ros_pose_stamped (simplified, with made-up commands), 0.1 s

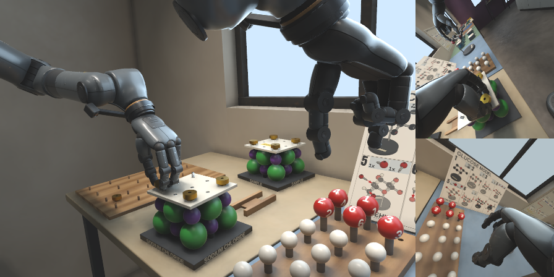R 502 -399 244, 0 0 -100, 92 -40 0, 40, tips 17 8 124, 27 84 125, 6 44 75, -13 40 67. L 426 -36 129, 0 1 -100, -20 98 0, 18, tips 17 -33 122, 25 -68 124, 6 -66 124, -13 -40 63. Base. Camera 174 -570 329, 57 80 -20, 80 -59 -8
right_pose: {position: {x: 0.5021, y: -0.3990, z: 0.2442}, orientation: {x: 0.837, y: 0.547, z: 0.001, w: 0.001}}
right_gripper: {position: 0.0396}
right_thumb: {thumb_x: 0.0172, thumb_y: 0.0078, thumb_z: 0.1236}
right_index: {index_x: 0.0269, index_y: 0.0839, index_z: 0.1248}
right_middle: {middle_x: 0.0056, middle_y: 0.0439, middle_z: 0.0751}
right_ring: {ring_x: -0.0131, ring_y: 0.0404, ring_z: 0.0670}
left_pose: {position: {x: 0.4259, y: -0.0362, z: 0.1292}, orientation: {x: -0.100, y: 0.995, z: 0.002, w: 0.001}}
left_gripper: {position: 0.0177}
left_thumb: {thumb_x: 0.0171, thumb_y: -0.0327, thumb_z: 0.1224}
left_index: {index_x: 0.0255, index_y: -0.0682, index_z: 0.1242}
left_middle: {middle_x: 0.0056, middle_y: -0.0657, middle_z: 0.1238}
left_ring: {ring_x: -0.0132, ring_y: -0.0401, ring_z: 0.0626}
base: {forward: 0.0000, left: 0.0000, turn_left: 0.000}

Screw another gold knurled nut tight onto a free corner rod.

right_pose: {position: {x: 0.5019, y: -0.3997, z: 0.2440}, orientation: {x: 0.837, y: 0.547, z: 0.001, w: 0.001}}
right_gripper: {position: 0.0395}
right_thumb: {thumb_x: 0.0171, thumb_y: 0.0082, thumb_z: 0.1236}
right_index: {index_x: 0.0268, index_y: 0.0838, index_z: 0.1247}
right_middle: {middle_x: 0.0056, middle_y: 0.0438, middle_z: 0.0753}
right_ring: {ring_x: -0.0131, ring_y: 0.0405, ring_z: 0.0671}
left_pose: {position: {x: 0.4264, y: -0.0362, z: 0.1301}, orientation: {x: 0.115, y: 0.993, z: -0.001, w: -0.002}}
left_gripper: {position: 0.0032}
left_thumb: {thumb_x: 0.0185, thumb_y: -0.0459, thumb_z: 0.1181}
left_index: {index_x: 0.0244, index_y: -0.0600, index_z: 0.1221}
left_middle: {middle_x: 0.0056, middle_y: -0.0598, middle_z: 0.1214}
left_ring: {ring_x: -0.0132, ring_y: -0.0401, ring_z: 0.0597}
base: {forward: -0.0001, left: 0.0000, turn_left: 0.000}
